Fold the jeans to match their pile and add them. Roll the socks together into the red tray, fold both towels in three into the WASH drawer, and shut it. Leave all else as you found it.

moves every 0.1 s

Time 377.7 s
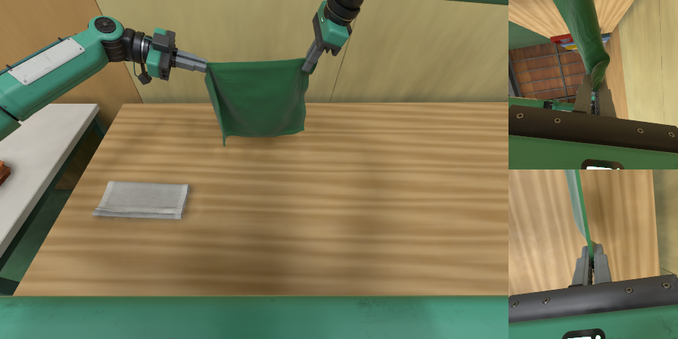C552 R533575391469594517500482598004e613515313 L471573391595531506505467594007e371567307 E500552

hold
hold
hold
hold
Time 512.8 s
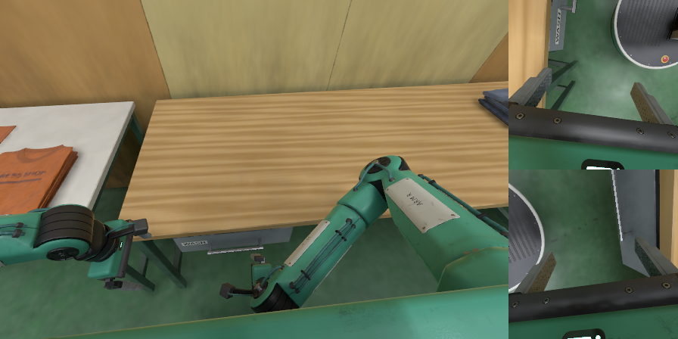C549 R502675296482587545495453588110e579604329 L434643296520597510511508401110e343557255 E494550

E377446
E362440
E363440
E379447
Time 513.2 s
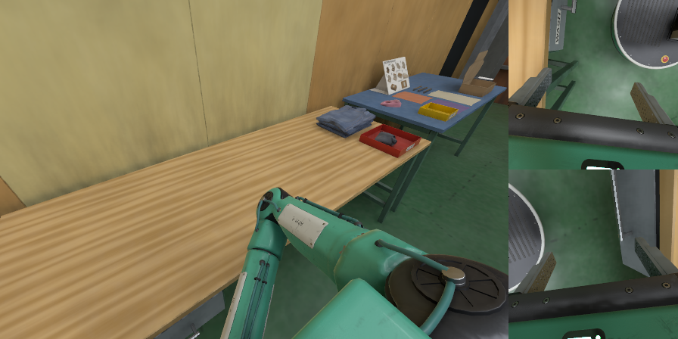C534 R465680281460587527446453570110e510609353 L409648243511597520565508425110e358563158 E460534

E408460
E445476
hold
hold
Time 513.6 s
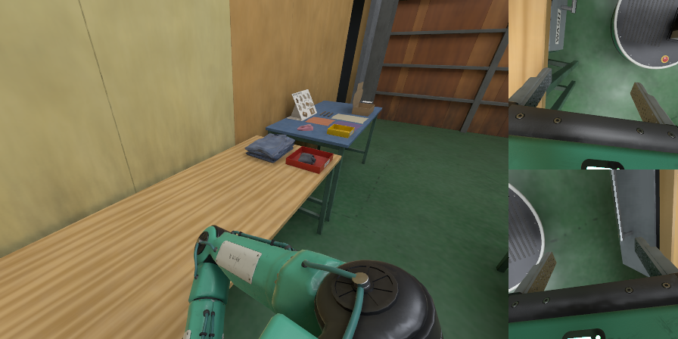C528 R454683270454587517430453554110e479611351 L408650220505597522582508443110e380565124 E446528

hold
hold
hold
hold
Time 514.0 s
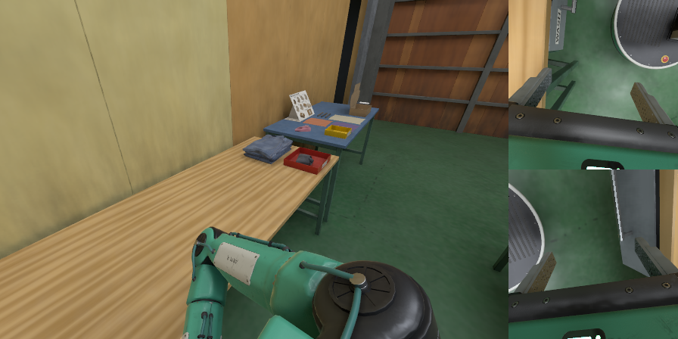C527 R453683270454587516430453554110e478611351 L408651219505597522582508444110e381565123 E445528

hold
hold
hold
hold
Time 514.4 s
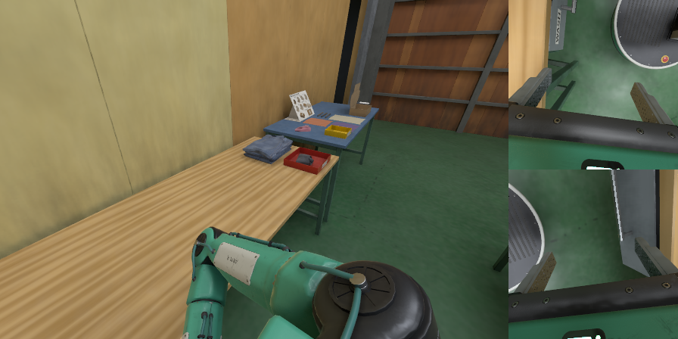C527 R453683270454587516430453554110e478611351 L408651219505597522582508444110e381565123 E445528

done
